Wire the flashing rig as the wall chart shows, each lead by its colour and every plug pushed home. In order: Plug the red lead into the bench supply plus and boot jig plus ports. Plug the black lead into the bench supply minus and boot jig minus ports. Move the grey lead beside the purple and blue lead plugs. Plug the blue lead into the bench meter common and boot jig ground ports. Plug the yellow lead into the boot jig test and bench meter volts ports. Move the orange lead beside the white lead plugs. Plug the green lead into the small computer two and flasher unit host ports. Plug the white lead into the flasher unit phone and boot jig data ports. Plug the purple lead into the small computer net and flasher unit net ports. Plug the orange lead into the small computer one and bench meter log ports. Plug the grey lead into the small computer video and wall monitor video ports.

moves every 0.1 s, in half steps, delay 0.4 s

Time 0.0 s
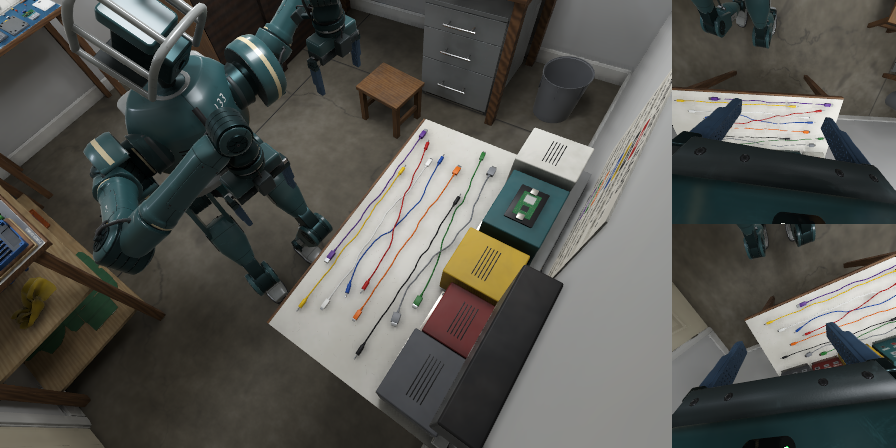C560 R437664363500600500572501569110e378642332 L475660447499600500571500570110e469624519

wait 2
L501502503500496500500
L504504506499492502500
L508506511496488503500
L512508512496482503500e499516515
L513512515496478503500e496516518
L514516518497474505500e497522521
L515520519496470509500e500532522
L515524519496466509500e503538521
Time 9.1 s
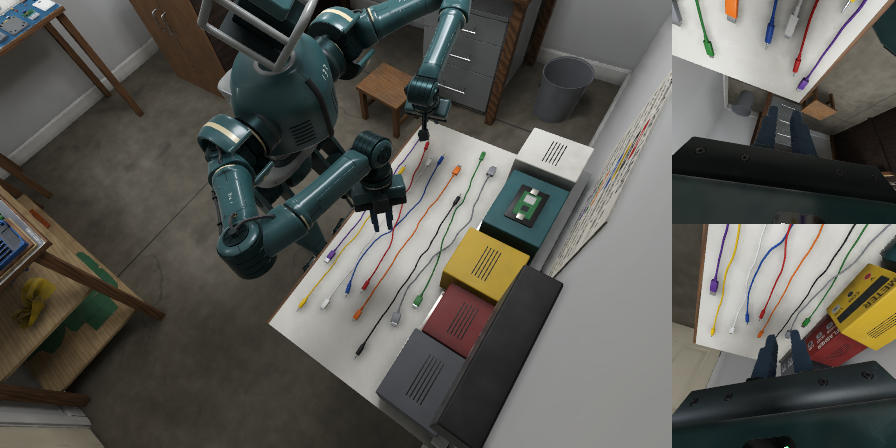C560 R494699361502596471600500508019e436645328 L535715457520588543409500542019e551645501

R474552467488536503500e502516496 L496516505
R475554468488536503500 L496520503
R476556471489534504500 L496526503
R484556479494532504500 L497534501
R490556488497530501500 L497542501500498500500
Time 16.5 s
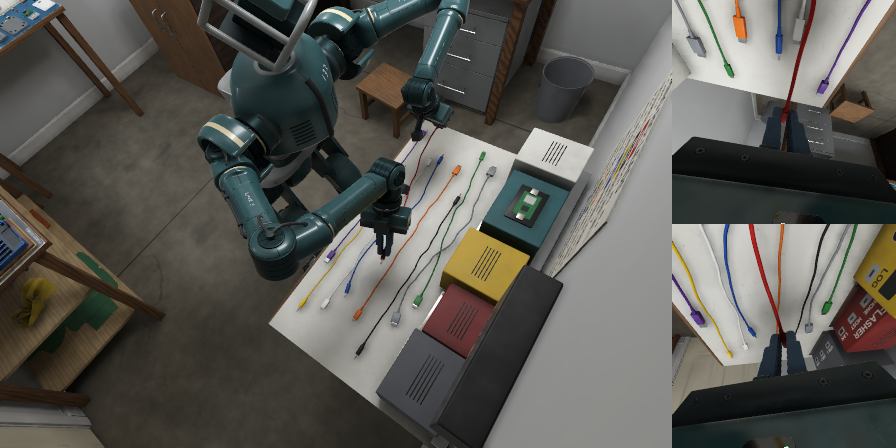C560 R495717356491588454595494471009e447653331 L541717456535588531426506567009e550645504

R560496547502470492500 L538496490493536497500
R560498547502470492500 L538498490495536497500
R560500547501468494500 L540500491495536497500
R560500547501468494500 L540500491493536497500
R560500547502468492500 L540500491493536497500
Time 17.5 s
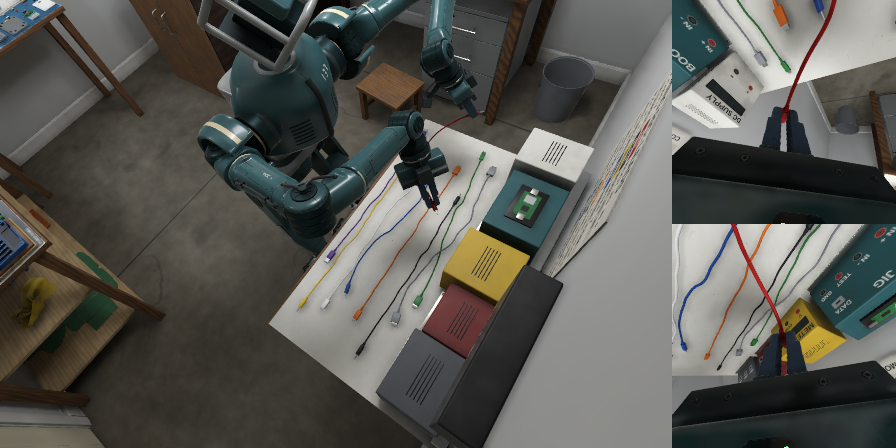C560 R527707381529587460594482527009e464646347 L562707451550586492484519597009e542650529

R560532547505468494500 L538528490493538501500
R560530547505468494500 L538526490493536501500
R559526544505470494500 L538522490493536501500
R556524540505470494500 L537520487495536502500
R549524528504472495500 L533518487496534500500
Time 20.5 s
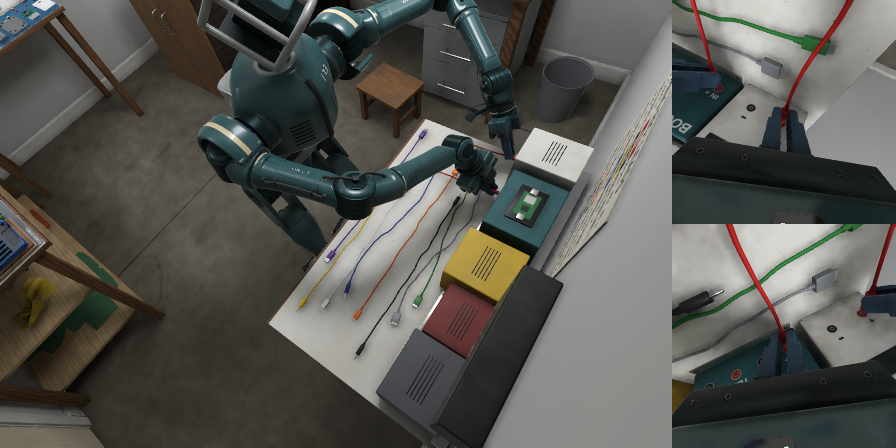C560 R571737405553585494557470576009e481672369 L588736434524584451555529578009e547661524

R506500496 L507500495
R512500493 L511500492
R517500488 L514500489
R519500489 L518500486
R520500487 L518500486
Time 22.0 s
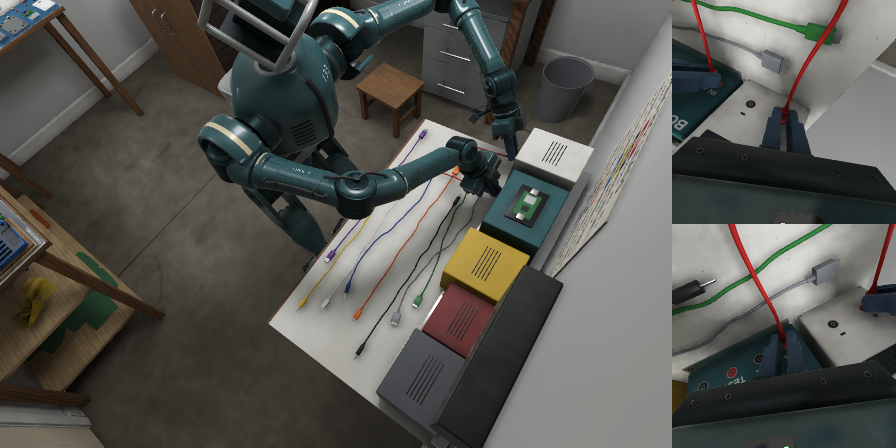C560 R573737404553585494557469576009e481672370 L590736432524584451555530578009e548661522

R496500503500500500510 L497500501502500501510
hold
R496500503501500503500
hold
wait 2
R500500500
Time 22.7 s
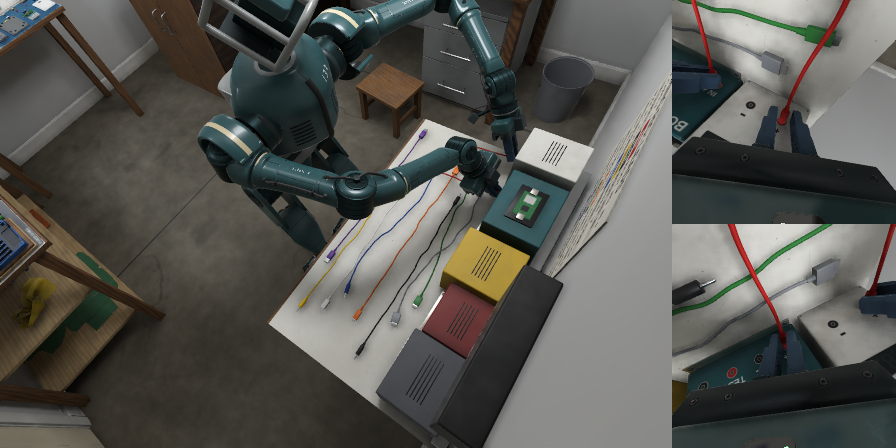C560 R573737404553584494557469576009e481672370 L590736432524584452555529578019e548661522

R498496499 L499496502
R496488500 L500488504
R487472496 L497472512
R475456492500502500500 L493456519500498500500
R461446479497508501500 L487448518501492498500
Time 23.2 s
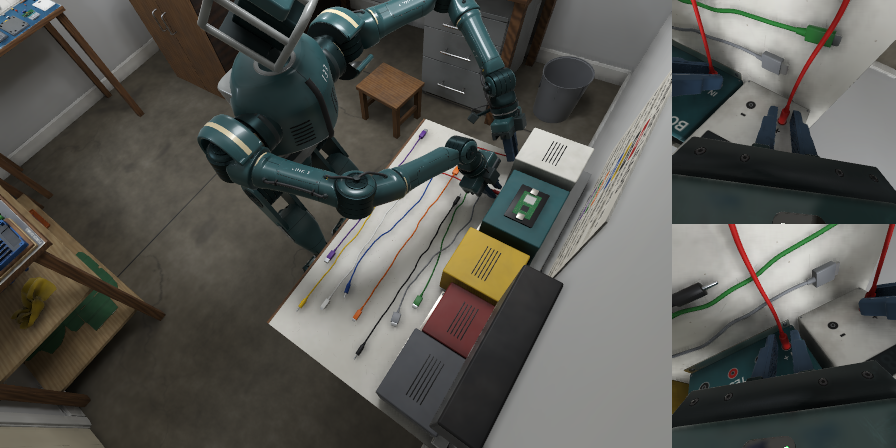C560 R573737404552585495557470576019e481672370 L590736432524584452555529578019e548661522

R447446463496516503500 L481448511504484497500
R437454443496522503500 L477456502505478498500
R432462429496528505500 L473464491505472498500e503476490
R430470424495530506500 L473474487505470498481
R429476421497532507500 L474482485505468498500
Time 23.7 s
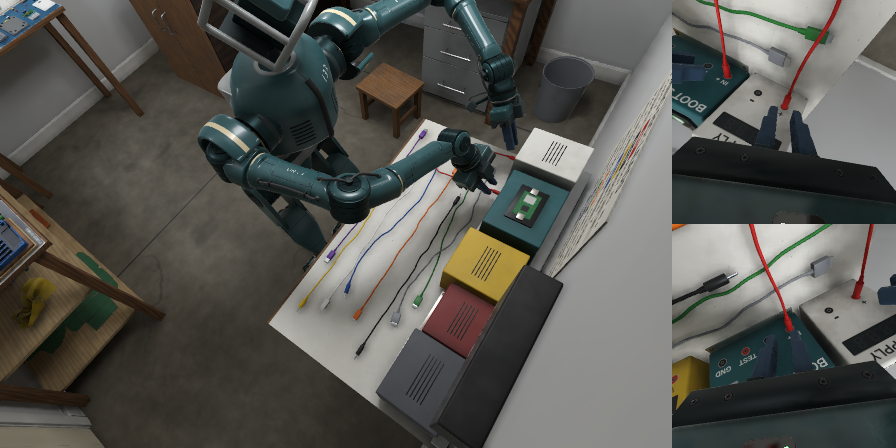C560 R566727401552585491560471574019e479666364 L587726436527584453552528581019e545660528

R428484419497532507500 L472492484507468499500
R427494416497532507500 L472502484507468499500
R426500418497534507500 L472508484507468499500
R426502418496534509500e454482462 L471512486506468501500
R425502417496534509500 L471512486506466501500
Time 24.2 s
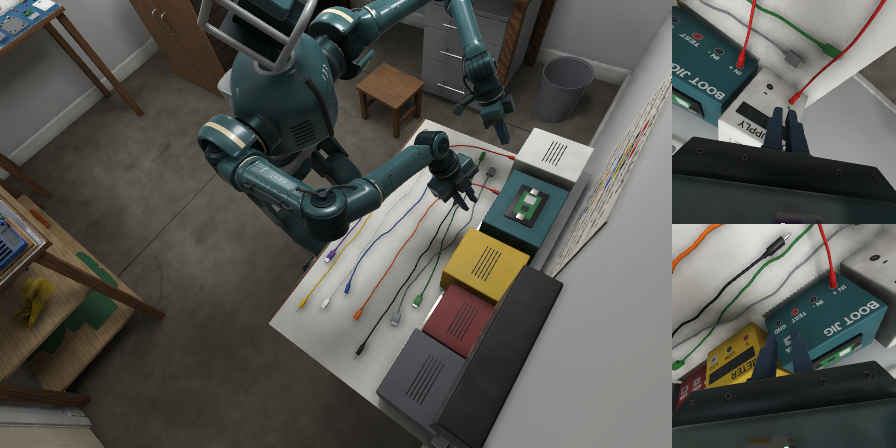C560 R548717382545586476578475557019e469656349 L581718433539586466529523593002e546654525

R426502418497534507500 L472514484506466501500
R426500418497532507500 L472514484506468501500
R428500419498532508500 L471514486506468501500
R427502420498532508500 L471514486508468502500
R427502420498532508500 L472514484507468503500
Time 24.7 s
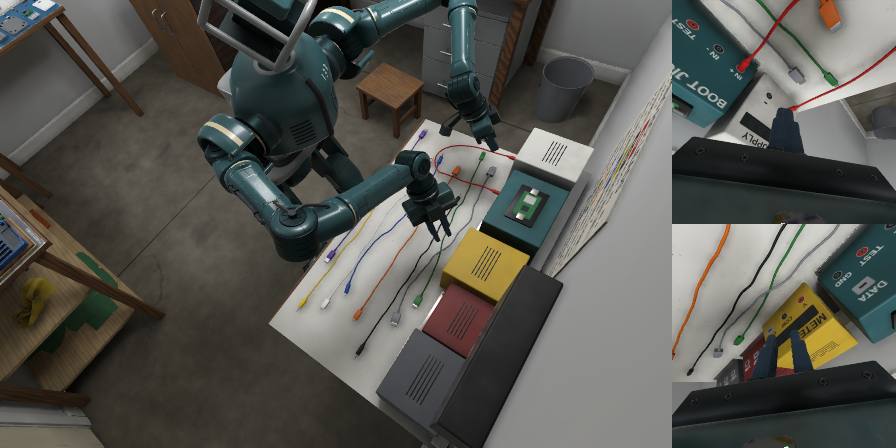C560 R528717361530587462593482532019e456651338 L573720429547587485500517599000e550651511

R428502419498532508500 L472514484505468503500
R428502419498534508500 L471514486505468503500e497498437
R426506420500534509500 L471512486507468503500
R427512420501532507500e443502484 L472512484507468503500
R431522422501530507500 L472512484506468505500
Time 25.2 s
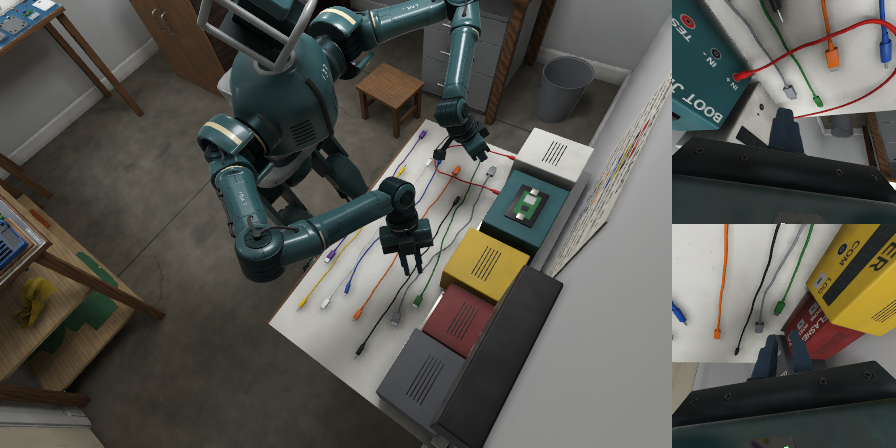C560 R508717339511588454599489503019e441651329 L566724425548588505470510595000e553651493

R432530425501530507500 L473512487505468504500
R433538428501530507500 L476514486505470504500
R437544432502530505500 L476518486505470504500
R449548444502530505500 L480526490505470504500
R466552461500530504500 L487540494503470504500
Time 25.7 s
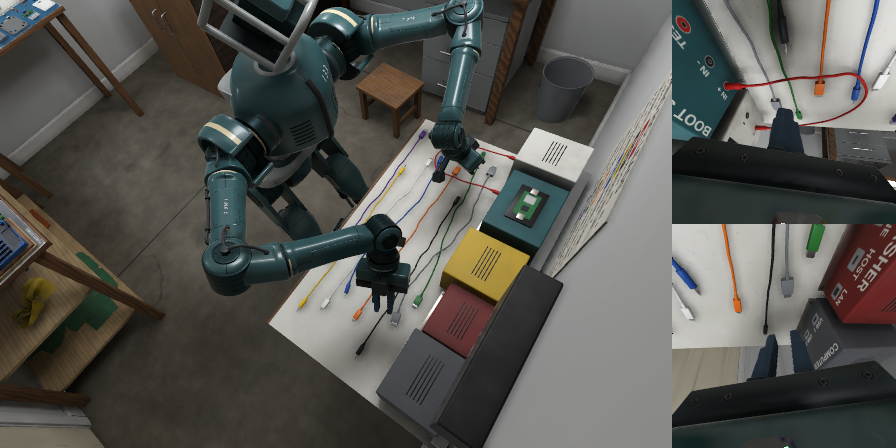C560 R489721318491589454596496474019e425652324 L558727421541588524443504582000e552652478

R485548481499524502500 L495542497499476502500
R495538493500518500500 L498534499500482500500
R498522499500510500500 L500522500500490500500
L500510500500496500500
hold
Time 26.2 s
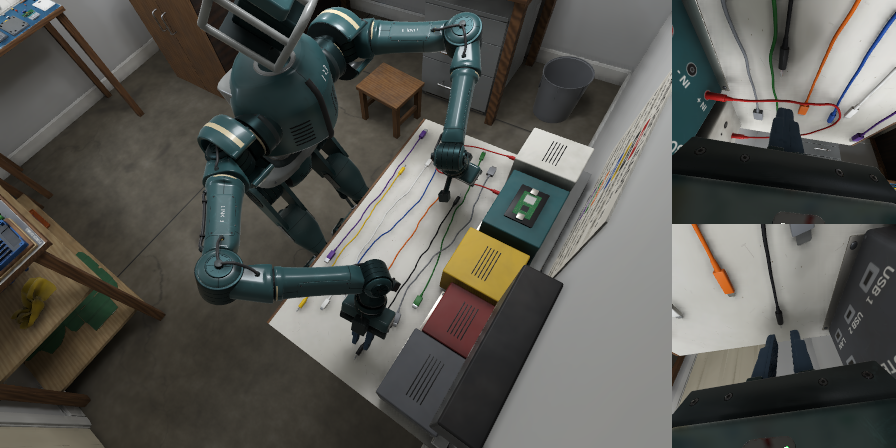C560 R476733303475588460585501448019e419659321 L553734418529588537422500563000e550658467

hold
hold
R498508499 L500506496
R497516501500498500500 L501516494
R497524501 L499524493
R497526501 L501526494
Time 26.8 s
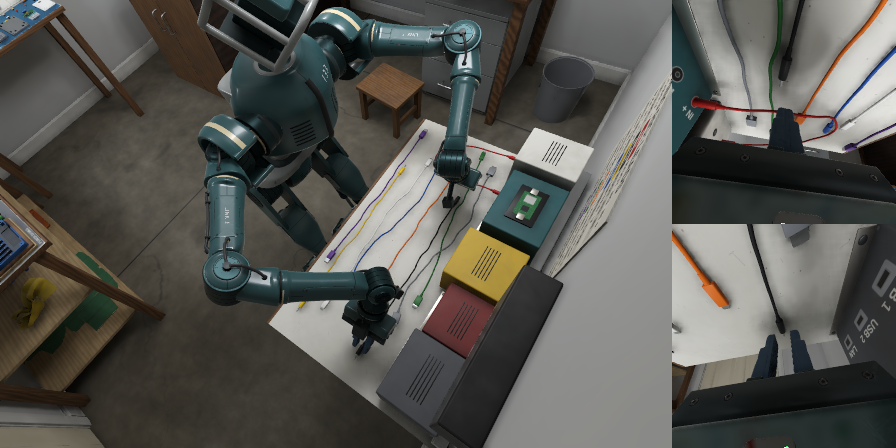C560 R475737303473588462582500443019e421661322 L553738418527588539418500558000e550661466

R498524499500498500500 L500524496
R500518500 L501518498
R500510500 L500510500
L500504500500500500517
L501500498
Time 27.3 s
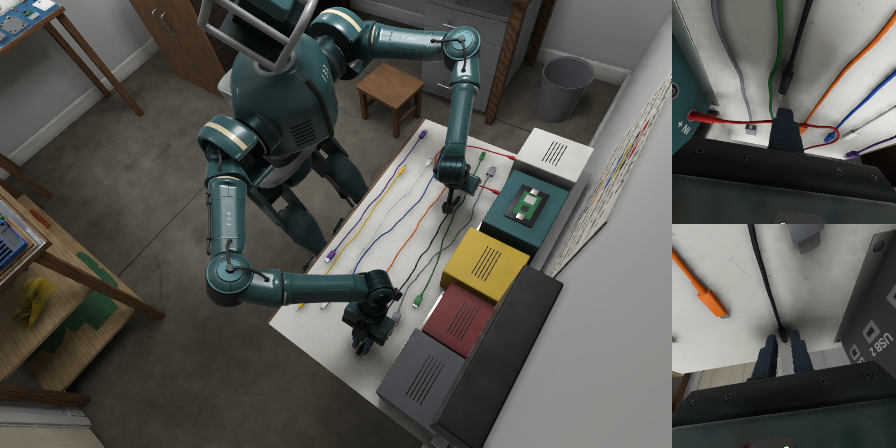C560 R475742303473588461583501444019e421663322 L553743417527588539418500558000e549664464

L502500496
L503500493
L505500489
L501500485
L493500481
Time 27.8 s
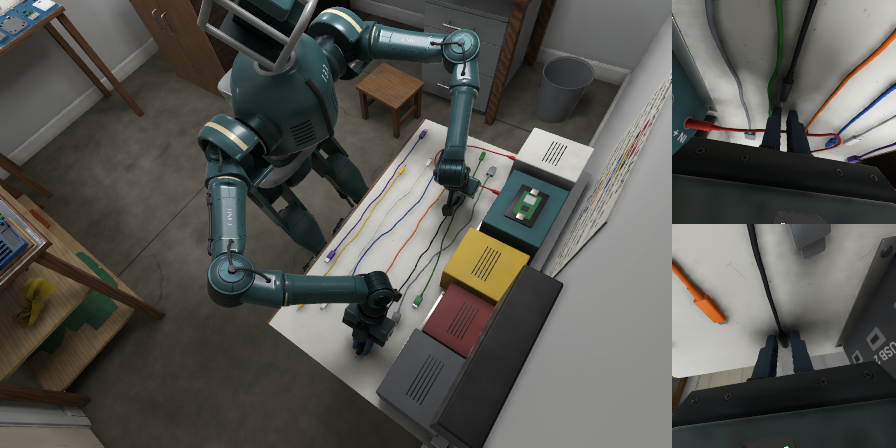C560 R475744303474588461583500444019e421664322 L553745417527588539418500558014e549665463

L486500478
L482500473
L480500473
L480500473
L485502480
